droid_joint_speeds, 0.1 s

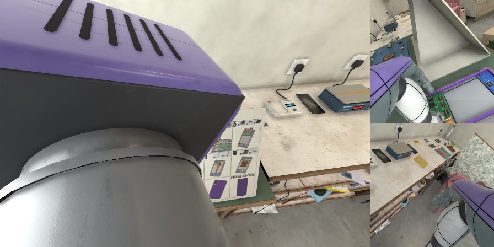R joints 123 25 -68 125 -97 111 -84, 355 -11 1265, 0 0 -100, 100 0 0, 96, tips 15 -12 123, 21 106 124, 4 106 125, -13 107 122. L joints -6 87 -119 96 71 88 -9, -115 400 891, 3 -27 -96, -97 21 -9, 23, tips 15 -20 124, 15 -75 125, 6 -43 73, -10 -40 66. Torso joints 507. Base. Head 70 50. Camera 66 73 1398, 22 61 -76, 94 -34 0

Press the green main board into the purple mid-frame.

[0.00, 0.00, 0.00, 0.00, 0.00, 0.00, 0.00, 0.00, 0.000, 0.000, 0.000, 0.000, 0.000, 0.000, 0.000, 0.000, 0.000, 0.000, 0.000, 0.000, 0.00, 0.01, 0.00, 0.01, -0.01, 0.00, 0.00, 0.70, 0.000, 0.000, 0.000, 0.000, 0.000, 0.000, 0.000, 0.000, 0.000, 0.000, 0.000, 0.000, 0.000, 0.000, 0.000, 0.00, 0.00, 0.00]
